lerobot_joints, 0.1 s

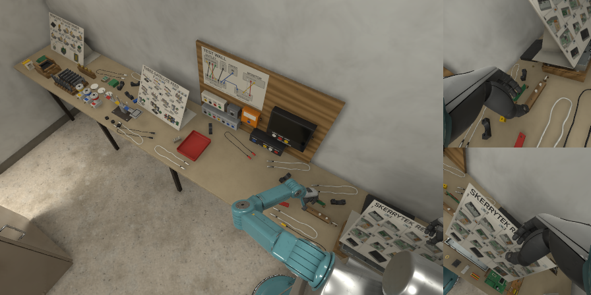R joints 78 43 -73 113 66 -92 65, 433 -168 409, -29 -1 -96, 96 2 -29, 31, tips 15 24 124, 21 70 126, 4 70 125. L joints 16 54 -39 99 68 -41 0, 409 253 187, -12 -24 -96, -90 45 0, 32, tips 15 -24 124, 21 -70 126, 4 -70 125. Torso joints 521. Base. Camera -210 379 1418, 45 29 -84, 55 -83 1
{"right_j1.pos": 78.4, "right_j2.pos": 43.3, "right_j3.pos": -73.4, "right_j4.pos": 113.4, "right_j5.pos": 65.8, "right_j6.pos": -92.5, "right_j7.pos": 65.0, "right_grip.pos": 33, "right_thumb_x.pos": 15.4, "right_thumb_y.pos": 23.7, "right_thumb_z.pos": 124.4, "right_index_x.pos": 21.1, "right_index_y.pos": 70.4, "right_index_z.pos": 125.6, "right_middle_x.pos": 4.0, "right_middle_y.pos": 69.9, "right_middle_z.pos": 125.2, "left_j1.pos": 16.3, "left_j2.pos": 53.8, "left_j3.pos": -38.7, "left_j4.pos": 98.6, "left_j5.pos": 67.7, "left_j6.pos": -41.2, "left_j7.pos": 0.0, "left_grip.pos": 33, "left_thumb_x.pos": 15.3, "left_thumb_y.pos": -23.6, "left_thumb_z.pos": 124.3, "left_index_x.pos": 21.2, "left_index_y.pos": -70.3, "left_index_z.pos": 125.5, "left_middle_x.pos": 4.0, "left_middle_y.pos": -70.2, "left_middle_z.pos": 125.0, "t1.pos": 520.5, "forward.pos": 0.0, "left.pos": 0.0, "turn_left.pos": 0.0}

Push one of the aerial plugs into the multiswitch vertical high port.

{"right_j1.pos": 78.6, "right_j2.pos": 43.0, "right_j3.pos": -73.4, "right_j4.pos": 113.3, "right_j5.pos": 66.3, "right_j6.pos": -93.8, "right_j7.pos": 66.4, "right_grip.pos": 33, "right_thumb_x.pos": 15.5, "right_thumb_y.pos": 23.5, "right_thumb_z.pos": 124.4, "right_index_x.pos": 21.1, "right_index_y.pos": 70.4, "right_index_z.pos": 125.6, "right_middle_x.pos": 4.5, "right_middle_y.pos": 70.2, "right_middle_z.pos": 125.1, "left_j1.pos": 16.3, "left_j2.pos": 53.8, "left_j3.pos": -38.7, "left_j4.pos": 98.6, "left_j5.pos": 67.7, "left_j6.pos": -41.2, "left_j7.pos": 0.0, "left_grip.pos": 33, "left_thumb_x.pos": 15.2, "left_thumb_y.pos": -23.4, "left_thumb_z.pos": 124.3, "left_index_x.pos": 21.1, "left_index_y.pos": -71.1, "left_index_z.pos": 125.2, "left_middle_x.pos": 4.0, "left_middle_y.pos": -70.4, "left_middle_z.pos": 125.1, "t1.pos": 520.5, "forward.pos": 0.0, "left.pos": 0.0, "turn_left.pos": 0.0}
